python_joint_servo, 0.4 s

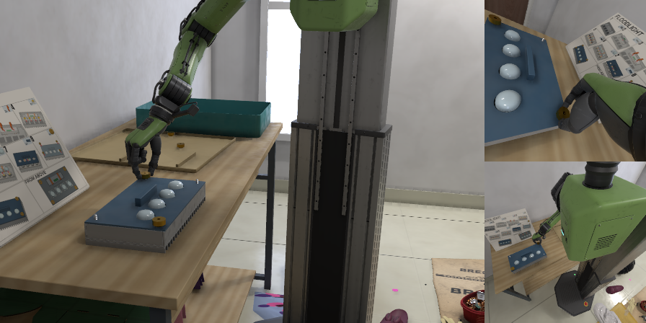R joints -43 50 114 -42 66, 283 -387 68, 1 -1 -100, 93 -38 1, 10, tips 11 30 125, 17 66 126, 7 45 69, -10 42 62. Torso joints 843. Base. Camera 1269 363 461, -86 -42 -28, -44 90 2
arm.servo_j([-0.750, 0.866, 1.994, -0.732, 1.154])
arm.gripper.move(0.010)
arm.move_thumb(0.011, 0.030, 0.125)
arm.move_index(0.017, 0.066, 0.126)
arm.move_middle(0.007, 0.045, 0.069)
arm.move_ring(-0.010, 0.042, 0.062)
torso.move(0.843)
base.move(0.000, 0.000, 0.000)

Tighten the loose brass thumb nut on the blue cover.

arm.servo_j([-0.750, 0.867, 1.995, -0.734, 1.155])
arm.gripper.move(0.018)
arm.move_thumb(0.012, 0.025, 0.125)
arm.move_index(0.016, 0.071, 0.126)
arm.move_ring(-0.010, 0.042, 0.061)
